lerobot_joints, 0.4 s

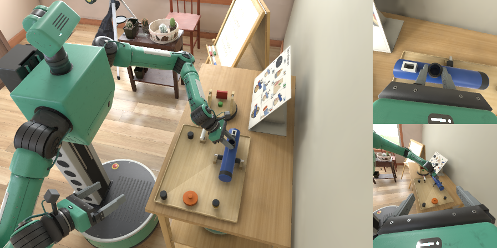R joints -12 52 54 130 -54 81 -52, 370 -373 406, 45 84 -30, 87 -34 35, 110. L joints 63 33 -80 102 26 -73 -109, 685 107 100, 69 -3 -73, -4 -100 0, 35. Torso joints 638. Base. Camera 690 -663 1100, -18 63 -75, 97 23 -4
{"right_j1.pos": -12.3, "right_j2.pos": 52.5, "right_j3.pos": 53.9, "right_j4.pos": 129.9, "right_j5.pos": -54.2, "right_j6.pos": 80.5, "right_j7.pos": -52.0, "right_grip.pos": 100, "left_j1.pos": 62.8, "left_j2.pos": 32.6, "left_j3.pos": -79.8, "left_j4.pos": 102.2, "left_j5.pos": 26.1, "left_j6.pos": -73.2, "left_j7.pos": -108.8, "left_grip.pos": 32, "t1.pos": 637.6, "forward.pos": 0.0, "left.pos": 0.0, "turn_left.pos": 0.0}

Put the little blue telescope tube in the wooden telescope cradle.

{"right_j1.pos": -12.3, "right_j2.pos": 52.4, "right_j3.pos": 54.0, "right_j4.pos": 130.0, "right_j5.pos": -54.2, "right_j6.pos": 80.6, "right_j7.pos": -52.0, "right_grip.pos": 100, "left_j1.pos": 64.5, "left_j2.pos": 33.0, "left_j3.pos": -78.7, "left_j4.pos": 103.8, "left_j5.pos": 28.0, "left_j6.pos": -75.0, "left_j7.pos": -109.4, "left_grip.pos": 22, "t1.pos": 637.8, "forward.pos": 0.0, "left.pos": 0.2, "turn_left.pos": 0.0}
